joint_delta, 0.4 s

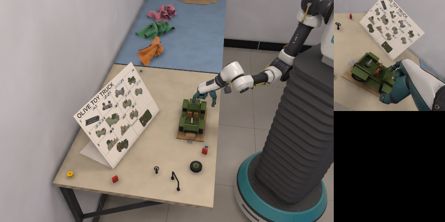R joints 6 4 100 -23 -78 46, 456 -329 909, 4 -2 -100, 70 -72 4, 50, tips 15 3 124, 14 94 124, 6 43 74, -10 40 66, -21 39 60. Torso joints 448. Base. Camera 1208 413 1877, -42 -58 -70, -81 59 -1

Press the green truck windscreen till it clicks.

R506507484523489499495t500500500i502491502m500500500r500500500l500500500 B500500500
